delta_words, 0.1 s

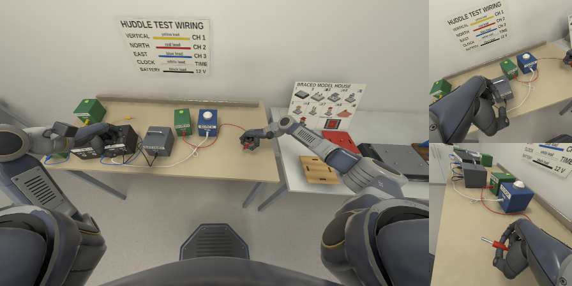R 166 632 424, -27 92 -28, -72 0 69, 2, tips 18 34 106, 18 57 108, 6 45 63, -10 43 56, -22 42 51. L -303 391 261, 34 94 1, 2 0 -100, 9, tips 18 -30 106, 18 -64 108, 6 -43 74, -10 -40 66, -22 -39 60. Base. Camera 698, 0 81 58, 100 0 0

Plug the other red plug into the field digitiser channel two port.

R up 24 away 3 tipnear 1 cw 13 close 2t501510495i502490495m500500500r500500499l501500500 L right 0i500500500m500500500r500500500l500500499 B500500500
